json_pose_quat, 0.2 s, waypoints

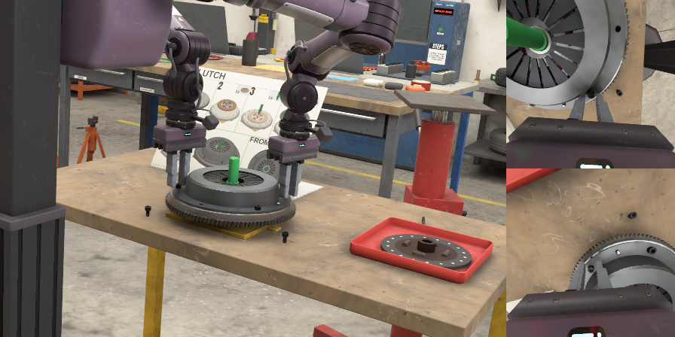R 467 -205 873, 0 0 -100, -98 22 0, 20. L 351 6 872, 0 0 -100, -97 23 0, 20. Base. Camera -868 -918 1296, 83 50 -24, 53 -84 9
{"right": {"position": [0.467, -0.205, 0.873], "rotation": [0.003, -0.624, 0.781, 0.000], "gripper": 0.020}, "left": {"position": [0.351, 0.006, 0.872], "rotation": [0.002, -0.622, 0.783, 0.000], "gripper": 0.020}, "base": [0.000, 0.000, 0.000]}

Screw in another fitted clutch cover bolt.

{"right": {"position": [0.468, -0.205, 0.873], "rotation": [0.002, -0.651, 0.759, 0.001]}, "left": {"position": [0.350, 0.006, 0.872], "rotation": [0.002, -0.649, 0.761, 0.000]}}
